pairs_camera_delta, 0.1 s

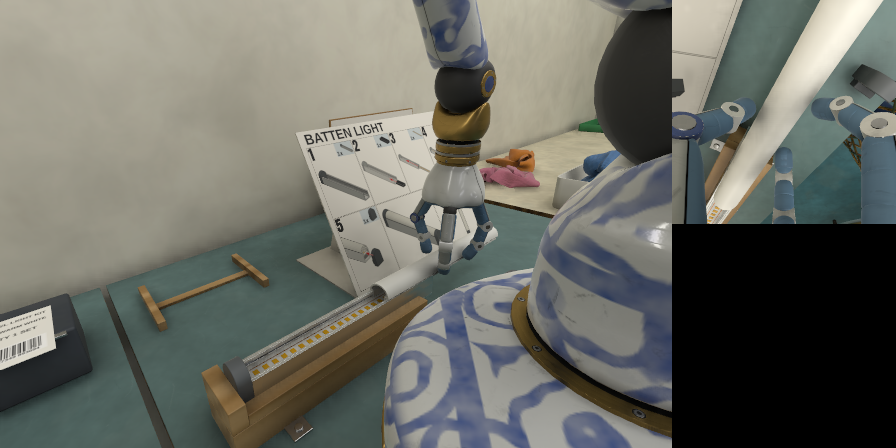R 175 47 563, 4 91 41, 64 30 -71, 57, tips 0 -37 147, 31 18 147, -32 18 147. Base. Camera 351, -5 -92 -38

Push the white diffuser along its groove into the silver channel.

position x=+3 y=-26 z=-6 rotation rx=-0.6 ry=-0.6 rz=+1.5 grip=+1 thumb thumb_x=+0 thumb_y=-1 thumb_z=+0 index index_x=+1 index_y=+1 index_z=+0 middle middle_x=-1 middle_y=+1 middle_z=+0 | base forward=+0 left=+0 turn_left=+0.0
